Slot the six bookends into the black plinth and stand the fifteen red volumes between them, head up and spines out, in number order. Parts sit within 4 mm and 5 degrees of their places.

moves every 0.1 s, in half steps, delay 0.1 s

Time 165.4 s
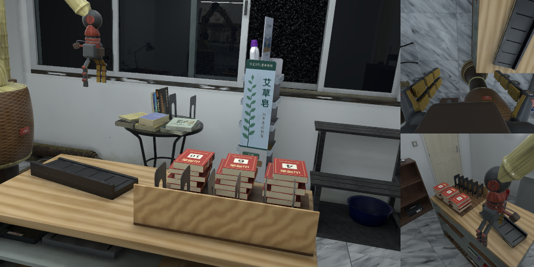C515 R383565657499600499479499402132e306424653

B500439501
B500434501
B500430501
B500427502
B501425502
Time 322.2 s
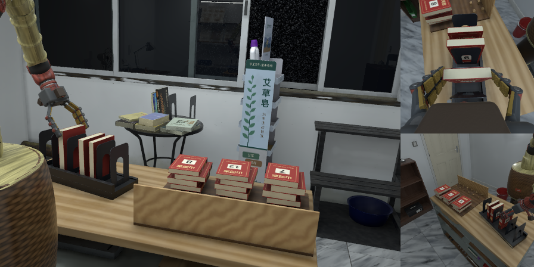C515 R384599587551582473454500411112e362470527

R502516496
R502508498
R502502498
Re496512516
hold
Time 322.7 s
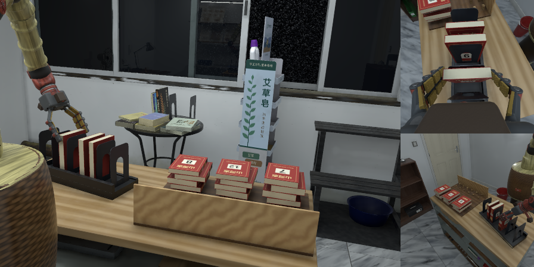C515 R384602587551582473454500411113e362473528

hold
hold
R502498496500500500511
R502496496
hold
hold
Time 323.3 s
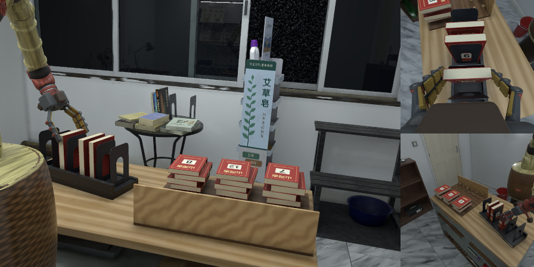C515 R384602587551582473454500411113e361473528

hold
hold
hold
R502496498
R502492498
R502486498
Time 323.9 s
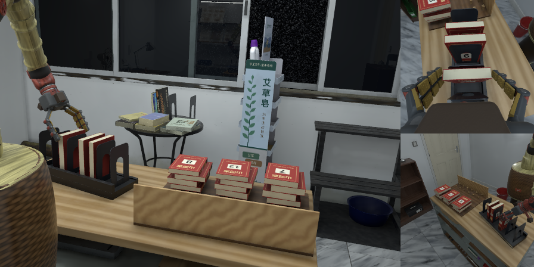C515 R384602587551582473454500411124e361473528

R502476498
R504468496
R510458495500498502500
R515454493498496504500
R529456487497492508500
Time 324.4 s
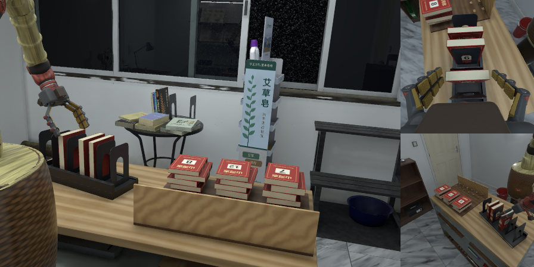C515 R385596587551582474455499411124e363467525

R544464482495488513500
R564474476494484519500
R580484472492480521500
R593496467492478525500
R603504464493474527500
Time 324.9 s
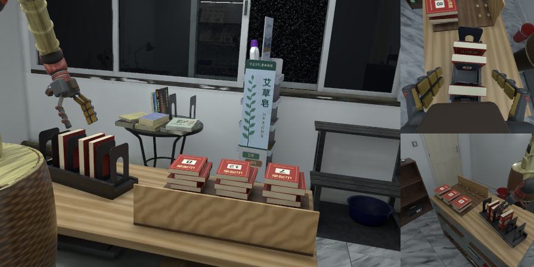C515 R399589582542587475468489406124e375456519

R609508462495472529500
R611508461495472529500
R611508459499474528500
R613508459501474528500
R615508459502474526500
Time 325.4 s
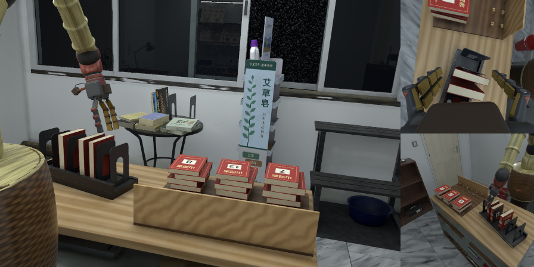C515 R425592573524595479495480402124e396451512

R615508461504474524500
R615508461508474521500
R615508461512476519500
R615508459513476515500
R615508461513476513500
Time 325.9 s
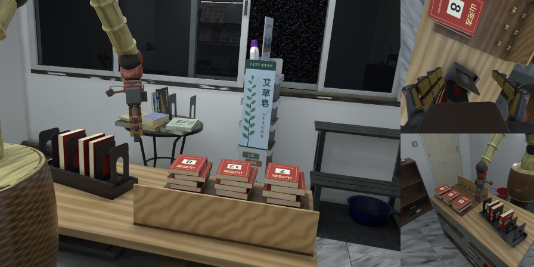C515 R451595565509599487518486403124e413450506

R613508461517476508500
R613508461519476506500
R613508459520476502500
R613508461522476500500
R613508461524478494500
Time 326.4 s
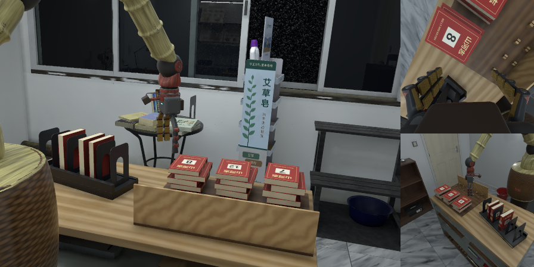C515 R483599554501600505541504409124e436453494

R613508461525478492500
R611508461527476487500
R611506461529476485500
R607506462528476481500
R605506464528476479500
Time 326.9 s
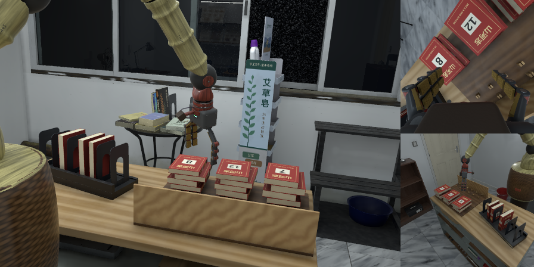C515 R512602545504596528559520422124e451458481

R601506466528476477500
R599504466526476475500
R593504467526478473500
R590504469526478473500
R586504472525478471500
